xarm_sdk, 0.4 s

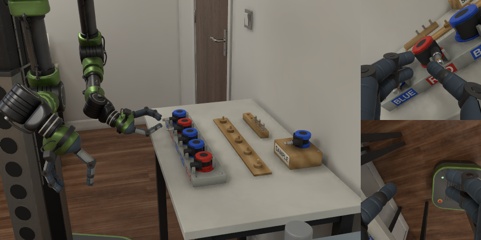R 249 -449 973, 14 1 -99, -99 -9 -14, 62, tips 0 -40 146, 12 39 147, -12 39 146. L 362 76 920, 95 30 -7, 17 -72 -67, 16, tips 0 16 146, 12 -16 147, -12 -17 147. Base. Camera 647 -1300 1510, -13 91 -39, 99 13 -3
right.set_servo_cartesian([249.2, -449.0, 973.4, -172.1, -0.2, -84.9])
right.set_gripper_position(415)
right.move_thumb(0.0, -39.8, 145.7)
right.move_index(11.5, 38.8, 147.1)
right.move_middle(-11.5, 38.9, 146.4)
left.set_servo_cartesian([361.8, 75.7, 919.8, -96.3, -47.3, -67.8])
left.set_gripper_position(106)
left.move_thumb(0.0, 16.3, 146.4)
left.move_index(11.5, -16.4, 146.6)
left.move_middle(-11.5, -16.6, 146.8)
base.move(0.0, 0.0, 0.0)

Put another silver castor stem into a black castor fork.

right.set_servo_cartesian([247.1, -450.4, 973.4, -172.1, -0.1, -84.9])
right.set_gripper_position(421)
right.move_thumb(0.0, -40.1, 145.7)
right.move_index(11.5, 39.9, 147.1)
right.move_middle(-11.5, 39.2, 146.5)
left.set_servo_cartesian([440.6, 108.0, 952.3, -127.0, -56.2, -29.2])
left.set_gripper_position(109)
left.move_thumb(0.0, 16.7, 145.9)
left.move_index(11.5, -17.0, 146.8)
left.move_middle(-11.5, -16.5, 146.9)
base.move(-0.9, -0.6, 0.0)
